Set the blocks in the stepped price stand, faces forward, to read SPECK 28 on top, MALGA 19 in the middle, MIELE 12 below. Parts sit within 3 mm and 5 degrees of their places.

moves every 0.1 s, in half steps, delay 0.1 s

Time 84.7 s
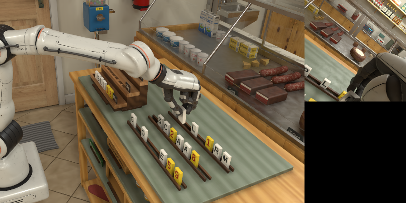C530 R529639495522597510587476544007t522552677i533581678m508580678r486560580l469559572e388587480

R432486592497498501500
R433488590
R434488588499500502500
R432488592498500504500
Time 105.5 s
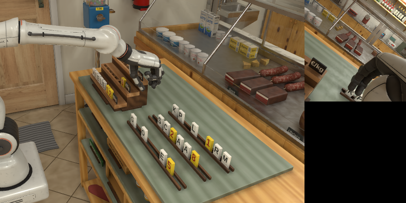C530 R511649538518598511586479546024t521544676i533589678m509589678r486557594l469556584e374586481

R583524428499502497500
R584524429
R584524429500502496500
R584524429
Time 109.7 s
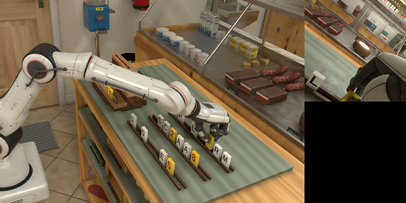C530 R565668494522597511586475544007t521552676i534581678m509580678r486557587l470557578e421598478

R441436554
R431444567r499501496l500501497
R429454570497500501500
R428458572t501518494r499501497l500501497
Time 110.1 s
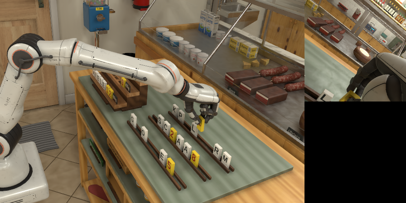C530 R550654509523597511587475543007t522552676i534581678m509579678r486558582l470559574e407591482

R426458573497500501500
R426458571497500501500r500502498l500501499
R426458573496498503500
R426460571496498503500
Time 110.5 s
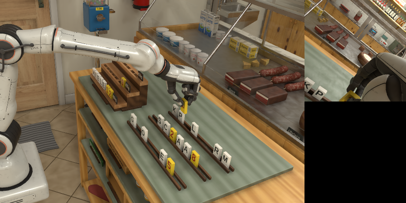C530 R536647523523597509587476544007t521552676i534581678m509579678r486559580l469560572e392587484

R426460571497500501500r499502499
R426458573497500501500
R429460570496500503500
R429460570496500503500
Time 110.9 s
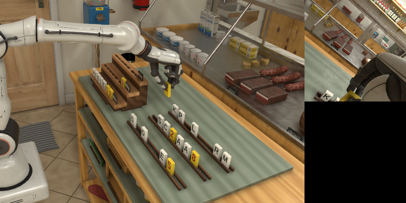C530 R519637541523597506587477544007t521552676i534581678m509579678r485561579l469560572e381586483

R428460572
R427458574497498501500
R428460572
R426460571497500501500
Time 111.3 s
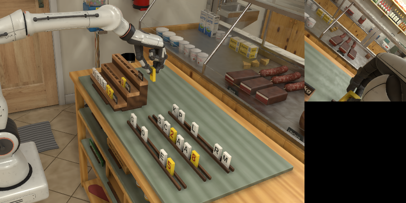C530 R503629557523597504587478545007t521552676i534581678m509579678r485561579l469560572e376586481

R426460571496500503500
R427460574496500503500
R427464574
R428476572497498501500
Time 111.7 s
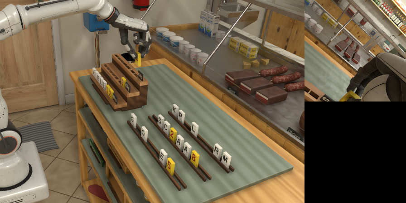C530 R487620573523597501587479544007t521552676i534581678m509579678r485561579l469560572e376586481

R431510567
R442548557498500504500
R459582540498500504500
R477598525
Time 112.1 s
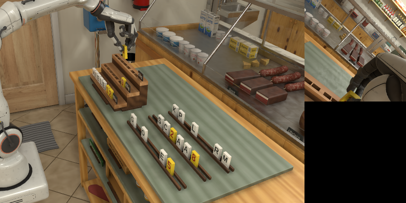C530 R475629585522597499587481545007t521552676i534581678m509579678r485561579l469560572e377586482

R488604512
R493598506
R496576498
R497554496
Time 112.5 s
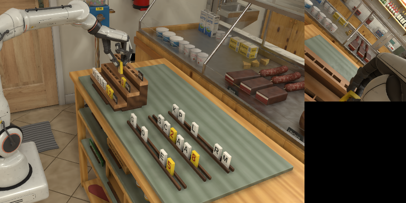C530 R473649588522598499587481545007t521552676i534581678m509579678r485561579l469560572e377586482

R499526497
hold
hold
hold
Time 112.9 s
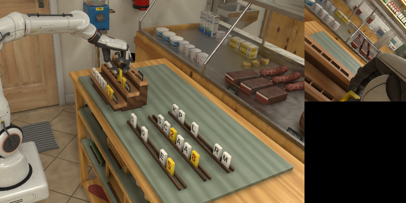C530 R473653588522598499587481545007t521552676i534581678m509579678r485561579l469560572e377586482

hold
R502498496
R503498495
R503498495
hold
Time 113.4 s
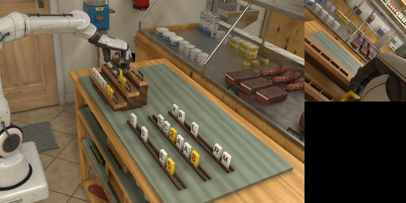C530 R473653587521598499587481545007t521552676i534581678m509579678r485561579l469560572e377586482

hold
R500502496500494500500
R502506496500488500500
R502506496
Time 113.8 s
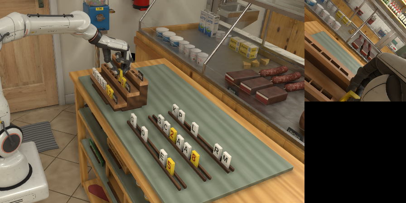C530 R474654587522598500585481549007t521552676i534581678m509579678r485561579l469560572e377586481

R502506496
R499506497
R499506497
R498504499503500499500
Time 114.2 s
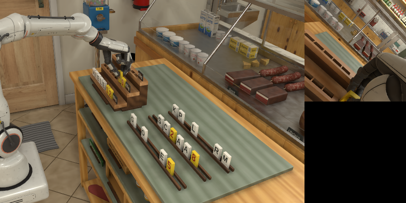C530 R474655587522598500585481549007t521552676i534581678m509579678r485561579l469560572e377586481

R500502500505500503500
R503504495513500506500t500518494
R506506487516500508500
R504504486513500506500
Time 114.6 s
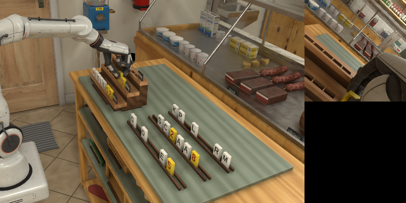C530 R474657586518598508586480548007t521552676i534581677m509579678r485561579l469560572e375586479

hold
hold
hold
R498506499
R498512499
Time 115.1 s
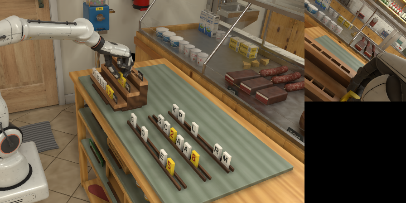C530 R474657586517598510586480548007t521552676i534581677m509579678r485561579l469560572e375586479

R499512497
R499508497t500514496i499495498m500493497
Rt500505499i500498500m500498499
Rt500499500i500501500m500501500
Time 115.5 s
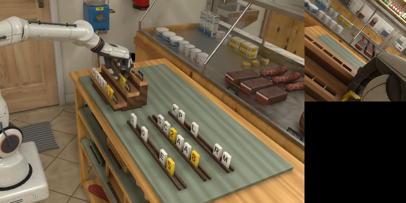C530 R474659586517598510586480548008t521551677i534581678m509580678r485561579l469560572e375586479

Ri500501500
Rt500499500i500502500m500502500
Rt500498500i500503500m500502500
Rt500496500i500504500m500504500
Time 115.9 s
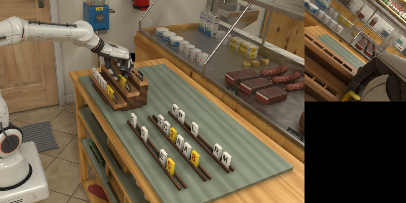C530 R474659586517598510586480548013t521549677i534584678m509583678r485561579l469560572e375586479

Ri500502500m500504500r500499501l500499501
Rt500499500m500504500r501496504l501497504
Rm500504500l500497504
Rm500504500r501499503
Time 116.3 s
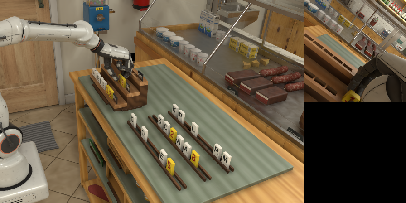C530 R474660586517598510586480548017t521546677i534586678m509584677r486558583l469557576e375586479

R499498497m500505501r500500502l501500502
R499494497t500498500i500502500m500507501r499500502l501500502
R499476497t500497500i500503500m500508501r499499503l501499503
R503456493m500507501r500498504l501498504
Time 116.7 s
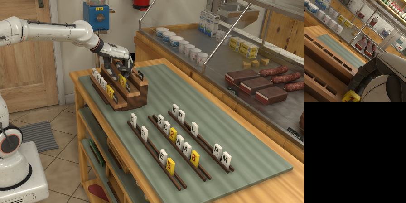C530 R473658586517598510586480548022t521545677i534587678m509590678r486557586l469556578e374586478

R515442474500502500500m500502501r500498504l501498504
R528438451m500498500r500500503l501500502
R539450428m500497500r500500503l501500502
R547472414501500498500l500500502
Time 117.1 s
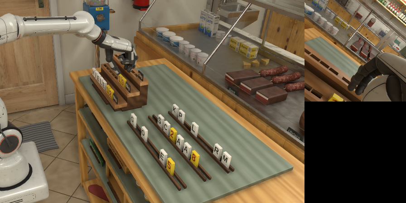C530 R480645574518598510586480547024t521544677i534588678m509590678r486556591l470555583e371587475

R552490409r500501502l500500502
R553500406501502498500m500499500r500501502
R554506408
R556510409499502497500
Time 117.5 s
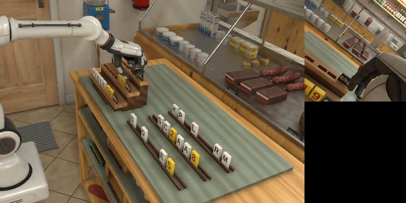C530 R490645556518598511586478546024t521544677i534588678m509589678r486557593l469555584e365587474

R557514412499502497500
R558518415
R560520416499502497500
R560524416
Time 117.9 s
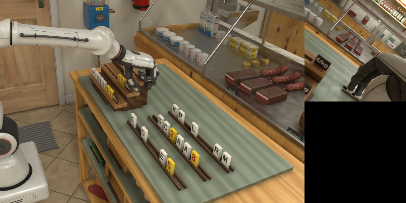C530 R503649538520597512586477546024t521544677i534588678m509589678r486557593l470555584e367587478

R562526416499502497500
R562528421
R560528420499502497500
R561530418
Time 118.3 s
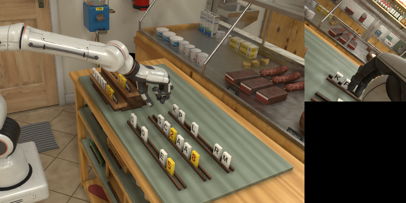C530 R517655520520597512586477545024t521544677i534588678m509589678r486557593l470555584e376586482

R560528420499502497500
R562530421
R562528421
R557528427
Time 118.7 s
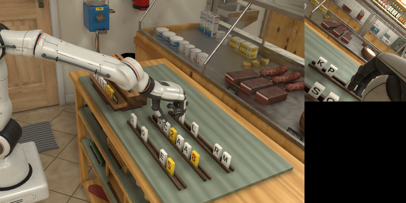C530 R530661503521597511586476545024t521544677i534588678m509589678r486557593l470555584e390587481

R543528441
R530524459
R514512480
R503502495
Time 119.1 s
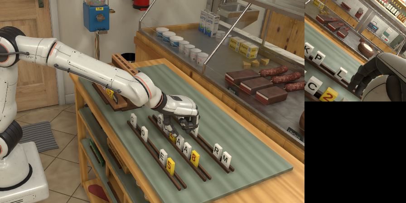C530 R538667493521597511586476545024t521544677i534588678m509589678r486557593l470555584e398589479

hold
R497498501
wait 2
R497498501
R496498503
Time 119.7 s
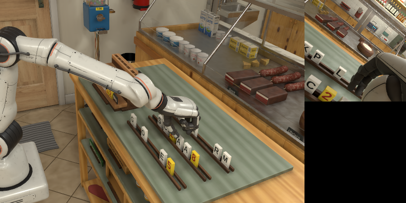C530 R538666493522597511586476544024t521544677i534588678m509589678r486557593l470555584e398589479

hold
hold
hold
R498510499
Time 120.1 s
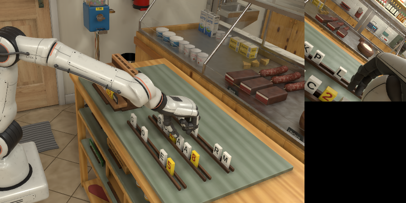C530 R537666493522597511586476544024t521544677i534588678m509589678r486557593l470555584e398589479

R498520499
R500528500
R500528500500502500500t500503500i500498500m500497500
R498524499t500505500i500496500m500494500
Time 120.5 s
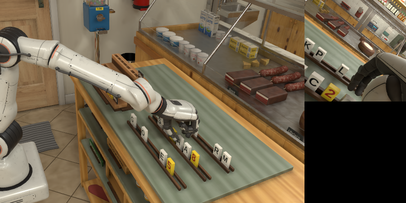C530 R537673493521597511587476544021t521545677i534587678m509587678r486557593l470555584e399589479

R498516499t500505500i500496500
R498506499t500505500i500495500m500494500
Rt500505500i500495500m500494500
Rt500505500i499495500m500494500
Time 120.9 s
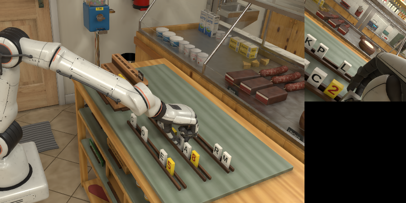C530 R537674493522597511587476544010t521550677i534582678m509581679r486557593l470555584e400589479

Rt500500499i499498500m500500499
Rt501508497i499498499m500496497r500500499
Rt502516495i499495498m500493496r500500496l501501497
Rt502521493i499492497m499490496l501501496
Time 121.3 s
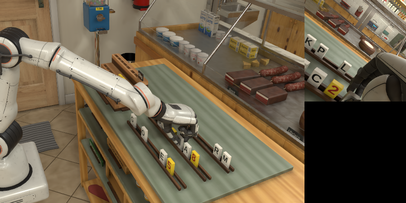C530 R537674493522597511587476544008t521551676i533581678m509580678r486557592l470555583e400589479

R500496500r500500496
R500478500r500500496l501501496
R497456501t502518494i498492497r500500496
R496428503r500501496l501501497
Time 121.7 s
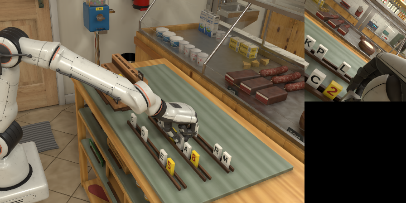C530 R537670493522597511587476544007t521552676i534581678m508580678r486557586l470557578e398589479

R491410509m500491496r500501496l500501497
R483400521
R475404535r499501497l500501497
R464418554
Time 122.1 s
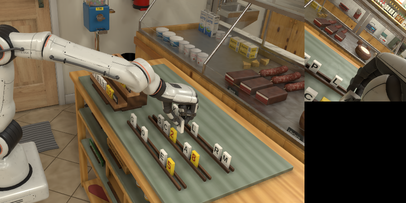C530 R533648499522597511587476544007t521552676i533580678m509580678r486558582l470558574e392587480

R452438568497500501500t501519494r499502498l500501498
R444464580
R441482587498500499500
R439490591497500501500r500502498
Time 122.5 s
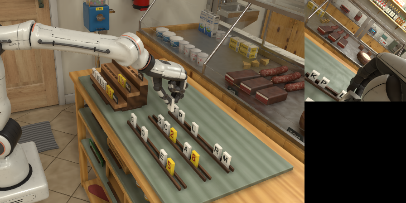C530 R523641515522597509587476544007t521552677i533580678m509580678r486559581l469559573e380586482

R437490590496498500500
R438492588
R437492590497500501500
R439492591
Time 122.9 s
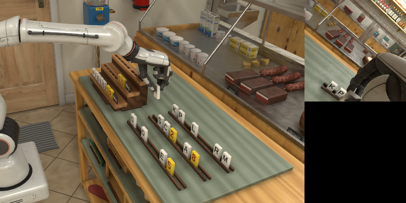C530 R508639537522597505587478544007t521552677i533580678m509580678r486561579l469559572e371586480

R439492591497500501500
R440492589
R438492588497498501500
R438492588
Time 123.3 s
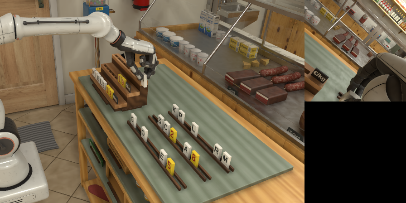C530 R495638556523597503587479545007t521552677i533580678m509580678r486561579l469559572e370587477

R439492591499500502500
R440494589497500501500
R440494589
R441492587497498501500
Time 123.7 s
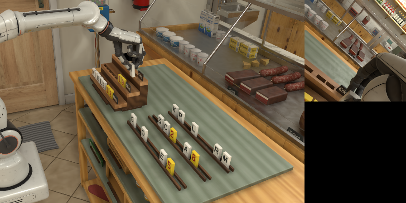C530 R484637574523597501587479545007t521552677i533580678m509580678r486561579l469559572e373586478

R439496586
R439508586
R444522582
R457548564
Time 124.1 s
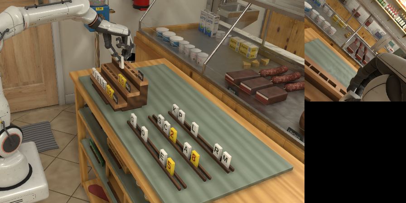C530 R471638593523597499587480545007t521552677i533580678m509580678r486561579l469559572e379586484

R471568544
R484568519
R494552504
R500524496
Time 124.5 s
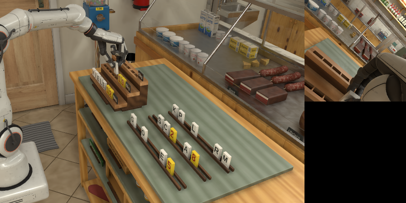C530 R467653599522597499587480546007t521552677i533580678m509580678r486561579l469559572e380586488

hold
hold
R501498498
hold
